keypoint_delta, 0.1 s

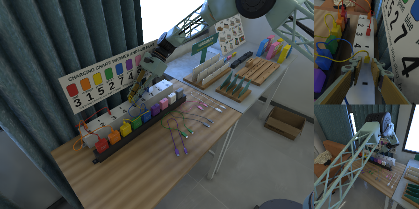R -144 627 779, -56 69 -46, -66 -4 75, 29. Camera 744, -1 66 75, 100 2 0

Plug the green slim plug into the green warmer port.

R506492505
